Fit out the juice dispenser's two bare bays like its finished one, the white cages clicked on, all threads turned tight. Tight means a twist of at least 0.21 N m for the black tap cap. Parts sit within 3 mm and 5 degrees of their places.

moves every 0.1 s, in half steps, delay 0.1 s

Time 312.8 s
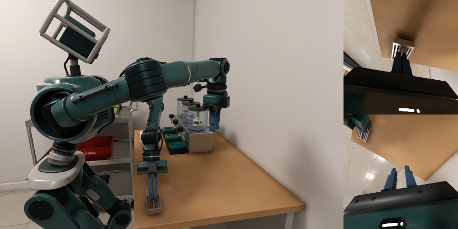C515 R537557419500600500559500581022e483509367 L484613407508588453599500517003e478538503

L503450558500478502500e502450552
L504462582500468502500
L506480598500460500500
L507492606500458500500
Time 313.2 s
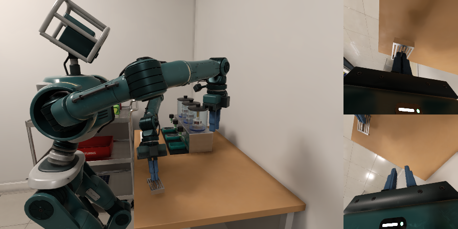C515 R537557419500600500559500581022e483509367 L485605424519588456592500539003e478529518

L505498606502458502500
L505500606502458502500e480496583
L505498606500458500500e474496582
L505498606500458500500e469496578
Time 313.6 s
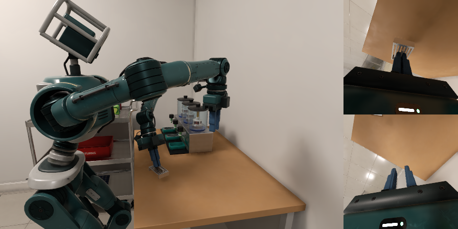C515 R537557419500600500559500581022e483509367 L486604448532588464575500566003e473528537

L505500606502458502500
L507500606502458502500
L505500608500456500500
L505498608500456500500e446500573
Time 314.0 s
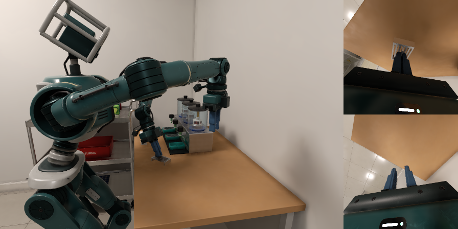C515 R537557419500600500559500581022e483509367 L488604472542588476549501587003e464529555

L505498606502458500500
L505498606502458502500
L505498608500458500500
L503500608502458500500e429500559
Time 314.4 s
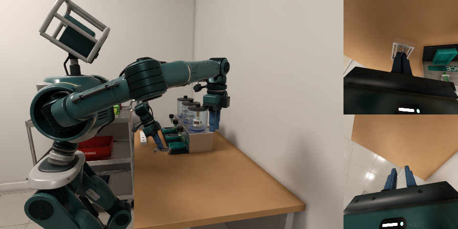C515 R537557419500600500559500581022e483509367 L488604499547588492514501599003e449530571

L503500608502458500500e429498547
L513502605502458500500e431500545
L522506602500462500500e439504532
L538512584500476500500e458504521
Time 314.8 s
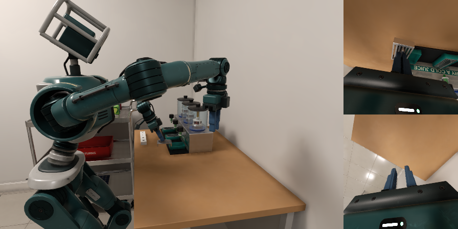C515 R537556419500600500559500581022e483509367 L491604520548588506487501599003e434530580

L552518562
L559516537
L558512517
L549506506
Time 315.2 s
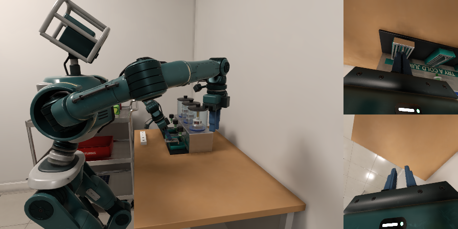C515 R537557419500600500559500581022e483509367 L504608530547588508484500599003e434531580

L535502504
L519500504
L506500501
hold
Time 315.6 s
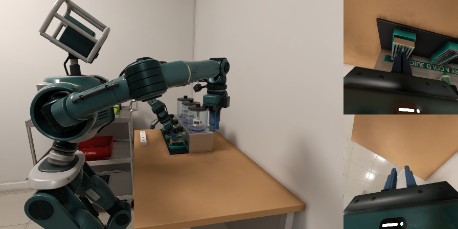C515 R537557419500600500559500581022e483509367 L508608530547588507484500599003e437531579

hold
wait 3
L500508500500496500500
L500516500
L500512500500498500500
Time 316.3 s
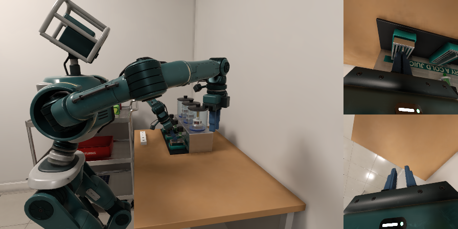C515 R537557419500600500559500581022e483509367 L508610530547588508482500598003e438532578

L498504500
hold
L500500500
L500502500
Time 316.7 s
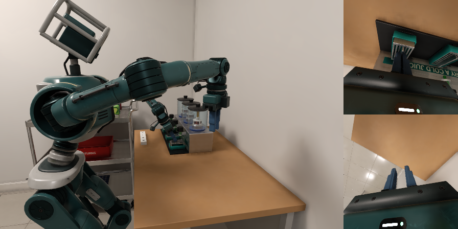C515 R537557419500600500559500581022e483509367 L508610530547588508482501598003e438532578

L500510500
L500518500e506500497
L500518500
L500512500
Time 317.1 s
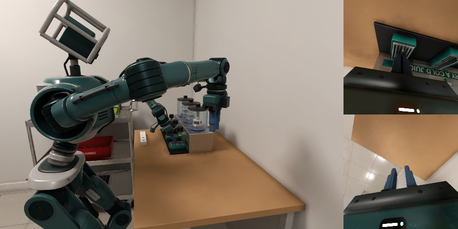C515 R537557419500600500559500581022e483509367 L508614530547588508482501598003e439533578

L500506500
hold
hold
L500502500500500500519
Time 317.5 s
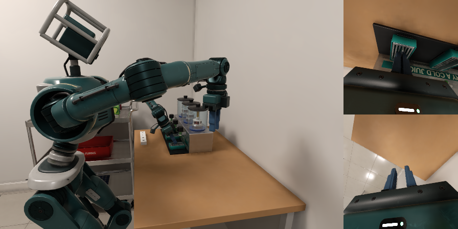C515 R537557419500600500559500581022e483509367 L508614530547588509482500598003e439533578

hold
hold
hold
hold
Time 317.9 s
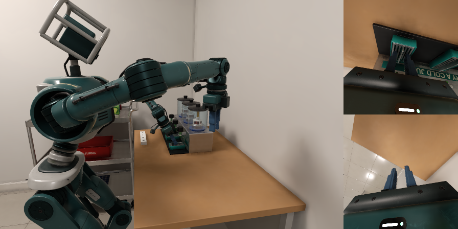C515 R537557419500600500559500581022e483509367 L508614530547588509482500598022e439533578

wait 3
L483486496
L467470494498500502540
L457458493497500510540
L451450494497502523540
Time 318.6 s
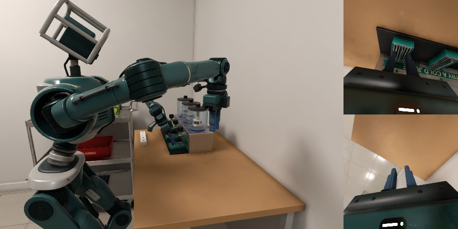C515 R537557419500600500559500581022e483509367 L501609529544589508482501598035e435531580

L443436493495504539535
L435424492494504551500
L435422492494504551500e496458497
L442434491493504545500e501466494
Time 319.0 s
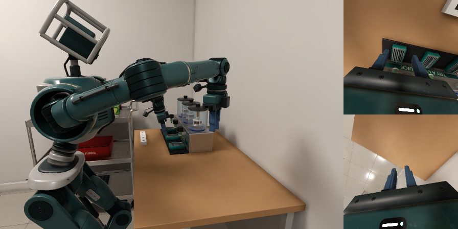C515 R537556419500600500559500581022e483509367 L488593528513599502484500599070e431523580

L461462493495502529500e502482496
L477488497497502512500e496494500
L490500499e498500500
hold
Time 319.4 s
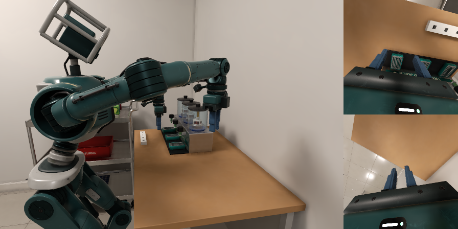C515 R537557419500600500559500581022e483509367 L482588526500600499486501599070e431520580

hold
L500500500
hold
hold
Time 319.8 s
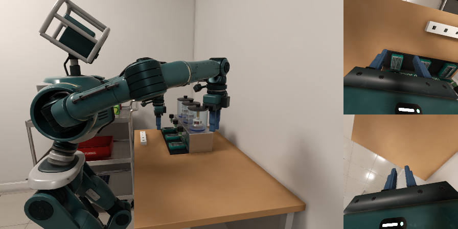C515 R537557419500600500559500581022e483509367 L481589526500600499486501599070e431520580

hold
hold
hold
hold
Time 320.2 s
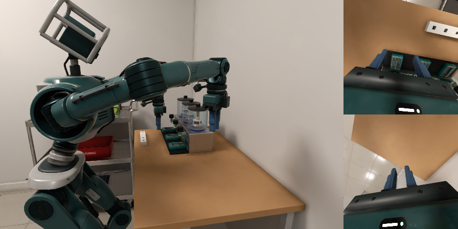C515 R537557419500600500559500581022e483509367 L481589526500600499486501599070e431520580

done
